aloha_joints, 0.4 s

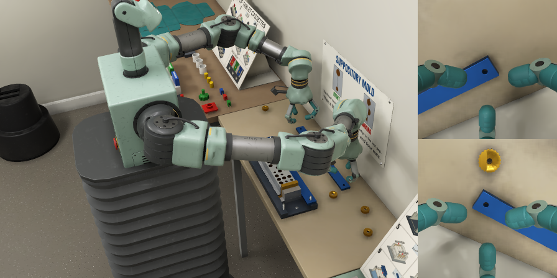R joints 79 22 -93 69 -125 94 107, 593 -137 65, 0 1 -100, -4 100 1, 40, tips 0 -31 137, 23 14 131, -23 14 131. L joints 85 27 -109 70 -110 81 109, 594 205 53, 0 0 -100, 1 100 0, 44, tips 0 30 133, 26 -15 132, -26 -15 132. Torso joints 454. Base. Camera -49 -1193 1164, 16 78 -61, 96 -28 -10
[1.491, 0.471, -1.906, 1.213, -1.918, 1.421, 1.903, 0.31, 0.000, 0.030, 0.133, 0.026, -0.015, 0.132, -0.026, -0.015, 0.132, 1.375, 0.378, -1.626, 1.200, -2.182, 1.644, 1.875, 0.28, 0.000, -0.031, 0.137, 0.023, 0.014, 0.131, -0.023, 0.014, 0.131, 0.454, 0.000, 0.000, 0.000]

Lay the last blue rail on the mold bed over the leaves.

[1.491, 0.472, -1.906, 1.214, -1.918, 1.421, 1.903, 0.32, 0.000, 0.030, 0.132, 0.026, -0.016, 0.133, -0.026, -0.015, 0.133, 1.357, 0.375, -1.630, 1.184, -2.199, 1.634, 1.913, 0.32, 0.000, -0.030, 0.132, 0.027, 0.015, 0.133, -0.026, 0.015, 0.133, 0.454, 0.000, 0.000, 0.000]
